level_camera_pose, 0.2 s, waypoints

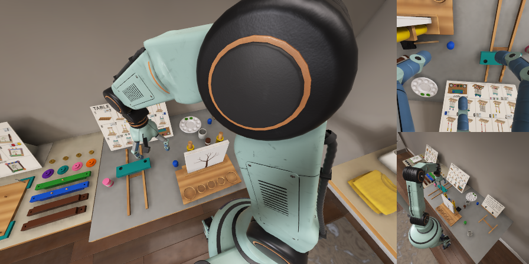R -188 473 287, 2 100 -1, -99 2 16, 104, tips 0 -60 147, 52 30 147, -52 30 146. Base. Head -17 53. Camera 1562, 0 79 61, 100 0 0
R453618322502600499401502516104t500500500i500500500m500500500 B500500500 E500500

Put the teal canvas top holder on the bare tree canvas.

R432639323501600500401501517104i501499500m501499500 E505500
